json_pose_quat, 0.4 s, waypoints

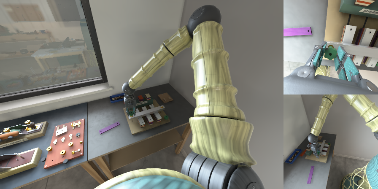R 628 -283 126, 0 0 -100, -35 -94 0, 35. Base. Camera 122 -48 757, 65 -43 -63, -55 -83 0
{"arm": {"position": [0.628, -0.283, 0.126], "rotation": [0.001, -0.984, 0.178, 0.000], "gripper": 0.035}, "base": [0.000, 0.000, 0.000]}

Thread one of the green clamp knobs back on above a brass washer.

{"arm": {"position": [0.631, -0.283, 0.124], "gripper": 0.025}}
